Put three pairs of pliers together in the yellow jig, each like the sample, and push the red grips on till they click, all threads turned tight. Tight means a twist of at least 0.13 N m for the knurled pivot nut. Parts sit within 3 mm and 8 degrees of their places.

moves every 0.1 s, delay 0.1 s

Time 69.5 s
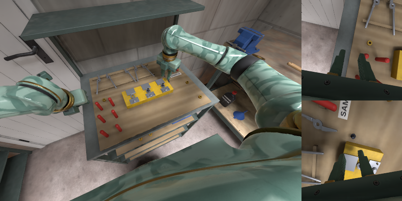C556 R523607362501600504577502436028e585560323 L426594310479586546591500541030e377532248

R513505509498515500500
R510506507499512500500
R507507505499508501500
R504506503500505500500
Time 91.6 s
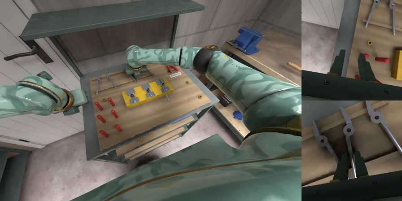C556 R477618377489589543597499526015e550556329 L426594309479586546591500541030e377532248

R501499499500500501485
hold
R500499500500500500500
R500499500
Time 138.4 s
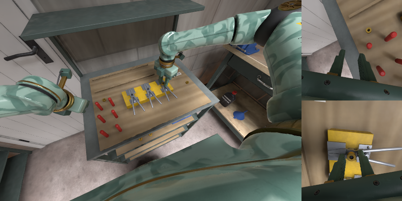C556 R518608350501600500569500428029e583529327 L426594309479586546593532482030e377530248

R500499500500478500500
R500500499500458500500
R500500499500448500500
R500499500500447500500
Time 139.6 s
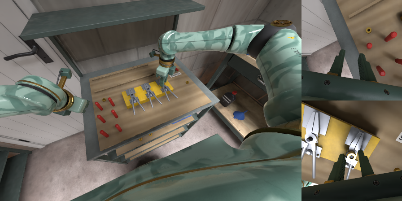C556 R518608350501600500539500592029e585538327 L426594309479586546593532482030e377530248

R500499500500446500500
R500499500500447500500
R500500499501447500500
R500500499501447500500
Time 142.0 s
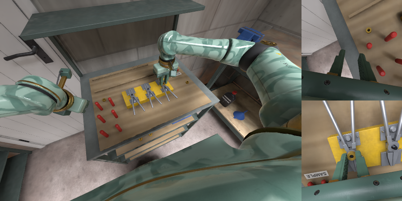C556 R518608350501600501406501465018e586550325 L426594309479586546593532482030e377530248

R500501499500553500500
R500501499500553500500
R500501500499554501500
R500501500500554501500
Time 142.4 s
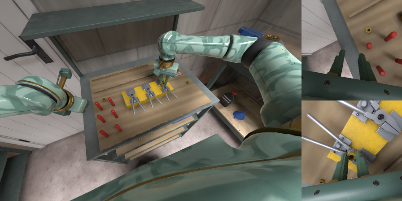C556 R518608350501600501409501541018e586547326 L426594309479586546593532482030e377530248

R500501500500554500500
R500501500500553500500
R500501500500553500500
R500501500500554500500e499488501
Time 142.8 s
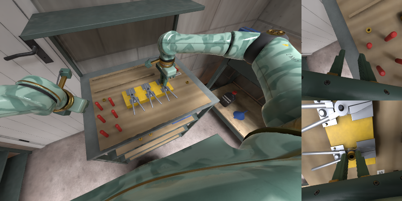C556 R518608350501600501464500593018e586543326 L426594309479586546593532482030e377530248

R500500500500554500500
R500500500500554500500
R500501500500553500500
R500501500500553500500
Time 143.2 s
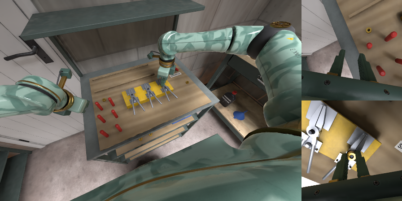C556 R518608350501600500541499591018e585539327 L426594309479586546593532482030e377530248

R500501500500554500500
R500501500500554500500
R500501500500553500500
R500501500500553500500
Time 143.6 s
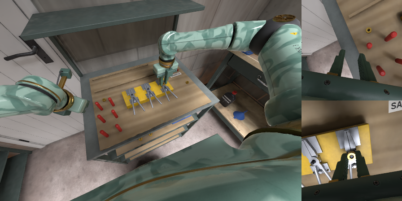C556 R518608350501600500593499536018e584535327 L426594309479586546593532482030e377530248

R501501500500554500500
R501501500500554500500
R501501500500554500500
R500500500500550500500
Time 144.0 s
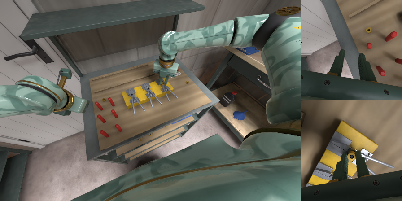C556 R518608350501600500591499459018e584532327 L426594309479586546593532482030e377530248

R500500500500531500500
R500500500500512500500
hold
hold
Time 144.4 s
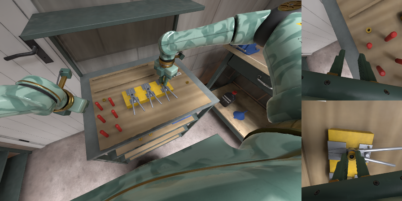C556 R518608350501600500569500428018e583529327 L426594309479586546593532482030e377530248

R501500500500499500511
hold
R500500499500500500500
hold
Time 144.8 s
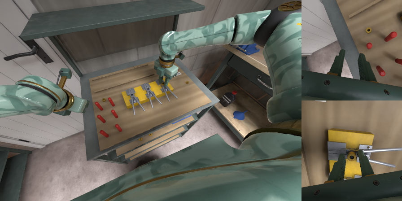C556 R518608350501600500570500428029e583529327 L426594309479586546593532482030e377530248

R500500499500497500500
R500500500500478500500
R500499500500458500500
R500499500500448500500
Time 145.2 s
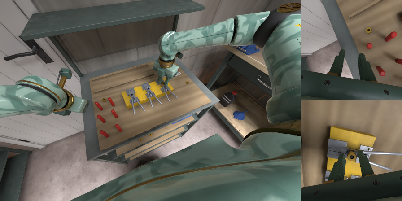C556 R518608350501600500583499444029e583530327 L426594309479586546593532482030e377530248

R500499500500447500500e501506500
R501500499500447500500
R501500499500446500500
R501500500500446500500
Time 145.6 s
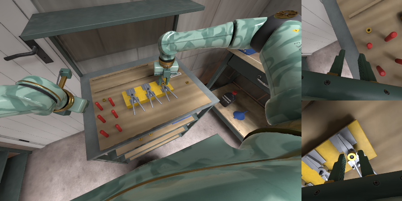C556 R518608350501600500598499519029e584533327 L426594309479586546593532482030e377530248

R500500500500447500500
R500500500500447500500
R500500499500446500500
R500499499500446500500
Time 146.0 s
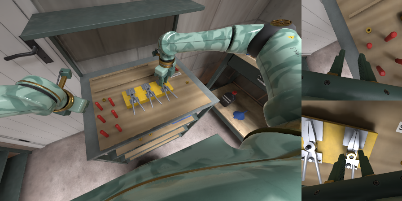C556 R518608350501600500556499583029e585538327 L426594309479586546593532482030e377530248

R500499499500447500500
R500500500500447500500
R500500500500446500500
R500499500500446500500
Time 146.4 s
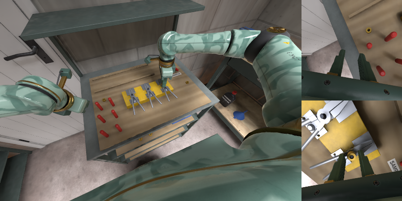C556 R518608350501600500481500598029e585542327 L426594309479586546593532482030e377530248

R500499499500447500500e502505499
R500500499500447501500
R501500500500447500500
R501499500501446500500
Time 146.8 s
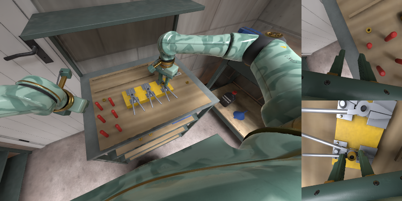C556 R518608350501600500417501556029e586545326 L426594309479586546593532482030e377530248

R500499499500446500500
R500500499500447500500
R500500500500447500500
R500500500500446501500
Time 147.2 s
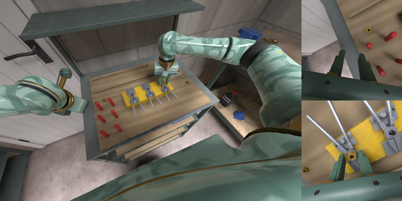C556 R518608350501600500402501481029e586549326 L426594309479586546593532482030e377530248

R500499500500450501500
R500500499500468500500
hold
hold
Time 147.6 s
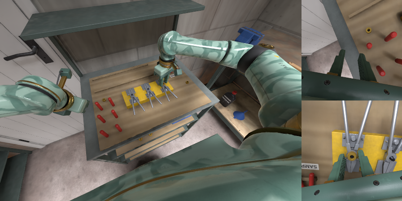C556 R518608350501600500428500431029e586552325 L426594309479586546593532482030e377530248

R500499500500500500482
hold
hold
hold
R500499500501504500492
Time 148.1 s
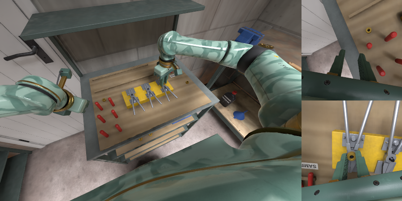C556 R518608350501600500428500430018e586552325 L426594309479586546593532482030e377530248

R500499500501522500500
R500500500500542500500
R500500500500552500500
R501500500500553500500
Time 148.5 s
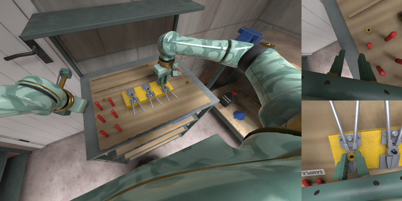C556 R518608350501600500410501456018e586551325 L426594309479586546593532482030e377530248

R501500500500553500500
R501500500500554500500
R500500500500554500500e499488502
R500500500500554499500
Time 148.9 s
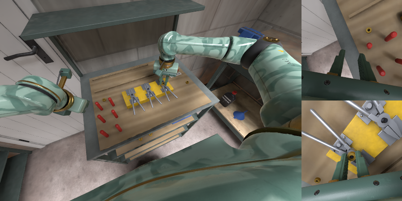C556 R518608350500600500405500532018e586547326 L426594309479586546593532482030e377530248

R500500500500553499500
R501500500500553500500
R501500500500554500500
R501500499500554500500
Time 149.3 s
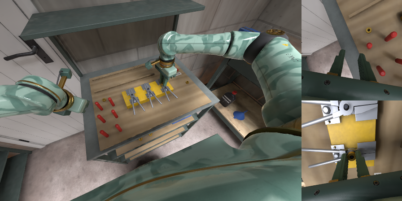C556 R518608350501600500455500589018e586543326 L426594309479586546593532482030e377530248

R500500499500553499500
R500500500500553499500
R500500500500554500500
R501500499500554500500
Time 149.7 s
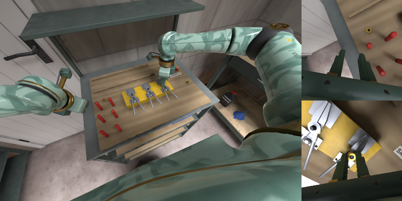C556 R518608350501600500531499595018e585539327 L426594309479586546593532482030e377530248

R501500499500554500500
R500500499500553500500
R500500499500553500500
R500500500500554500500
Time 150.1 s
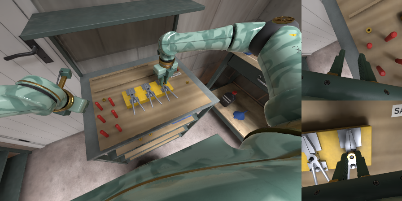C556 R518608350501600500590499545018e585536327 L426594309479586546593532482030e377530248

R500500500499554500500
R500500500500553500500
R500500499500553500500
R500500499500550500500
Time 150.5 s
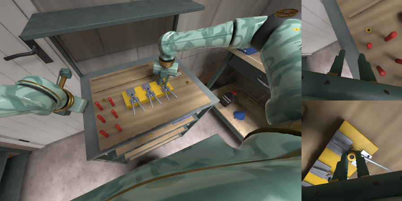C556 R518608350501600500595499468018e583532327 L426594309479586546593532482030e377530248

R500500499500532500500
R500500500500512500500
hold
hold
